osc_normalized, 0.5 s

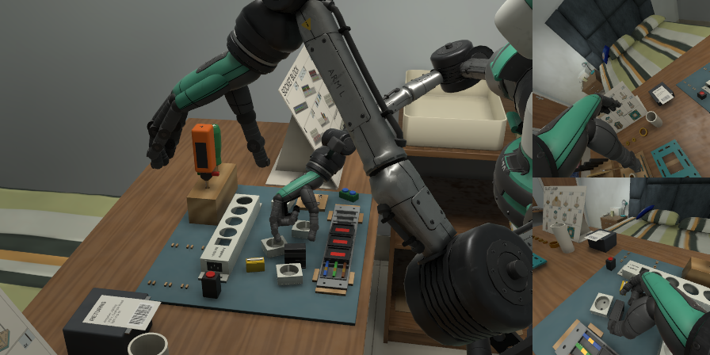R 476 -135 80, -13 56 -82, 97 22 0, 35, tips 15 12 125, 15 81 125, 6 44 74, -10 40 66, -21 39 60. L 496 299 462, 0 -1 -100, -100 0 0, 96, tips 15 12 123, 21 -106 124, 4 -106 125, -13 -107 122, -28 -104 102. Base. Camera 287 948 775, 20 -87 -45, -98 -20 -3

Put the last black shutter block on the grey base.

[-0.001, -0.004, -0.059, 0.008, -0.003, -0.047, 0.26, 0.000, 0.000, 0.000, 0.000, 0.000, 0.000, 0.000, 0.000, 0.000, 0.000, 0.000, 0.000, 0.000, 0.000, 0.000, 0.000, 0.000, 0.000, 0.000, 0.000, 0.000, -1.00, 0.000, 0.000, 0.000, 0.000, 0.000, 0.000, 0.000, 0.000, 0.000, 0.000, 0.000, 0.000, 0.000, 0.000, 0.000, 0.000, 0.000, 0.000]
